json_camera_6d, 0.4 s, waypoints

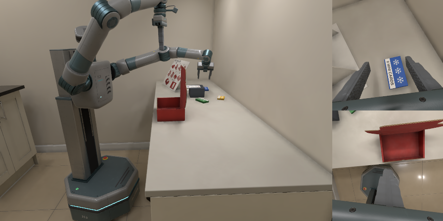R -26 -362 1116, 4 94 33, -21 33 -92, 0. L 328 -290 1669, 8 47 88, 99 7 -13, 82. Base. Camera 1274, -2 -94 -34
{"right": {"position": [-0.026, -0.362, 1.116], "rotation": [0.977, 0.035, -0.210, -0.210, 0.331, -0.920], "gripper": 0.000}, "left": {"position": [0.328, -0.290, 1.669], "rotation": [0.118, -0.880, 0.460, 0.990, 0.066, -0.127], "gripper": 0.082}, "base": [0.000, 0.000, 0.000]}

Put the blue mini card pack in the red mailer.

{"right": {"position": [-0.026, -0.362, 1.117], "rotation": [0.977, 0.035, -0.210, -0.209, 0.332, -0.920], "gripper": 0.000}, "left": {"position": [0.343, -0.278, 1.687], "rotation": [0.040, -0.898, 0.438, 0.997, 0.009, -0.073], "gripper": 0.082}, "base": [0.000, 0.000, 0.000]}
